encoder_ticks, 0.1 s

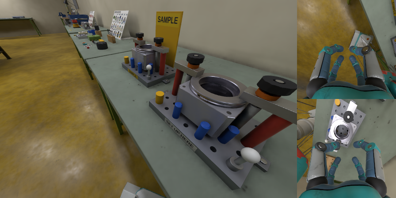R joints 95 40 -63 110 103 -99 148, 370 -75 1062, 1 0 -100, 54 -84 1, 48, tips 0 -31 123, 31 0 123, 0 31 123, -31 0 123. L joints 67 111 -46 120 -64 98 4, 314 444 1109, 0 0 -100, 88 -47 0, 24, tips 0 19 123, 19 0 123, 0 -19 123, -19 0 124. Torso joints 433. Base. Camera 157 26 1033, 71 23 -66, 31 -95 0
3123,2504,1336,3297,3215,926,3737,48,0,-31,123,31,0,123,0,31,123,-31,0,123,2815,3307,1525,3410,1324,3157,2096,24,0,19,123,19,0,123,0,-19,123,-19,0,124,433,0,0,2048

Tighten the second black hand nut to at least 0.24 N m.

3141,2574,1338,3340,3262,931,3622,49,0,-31,123,31,0,123,0,31,123,-31,0,123,2818,3305,1527,3408,1326,3162,2097,25,0,19,123,19,0,123,0,-19,123,-19,0,123,432,0,0,2048
